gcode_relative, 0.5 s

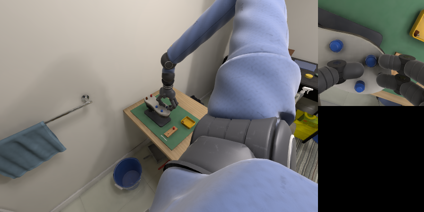R 508 -629 167, 0 0 -100, -98 -20 0, 18, tips 0 -21 158, 15 20 160, -15 19 160. Base. Head -50 44. Camera 108 -73 848, 46 -55 -70, -76 -65 0

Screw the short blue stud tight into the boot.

G91 G1 X-4.9 Y-4.1 Z0.1 A0.0 B0.2 C54.2 S17.7
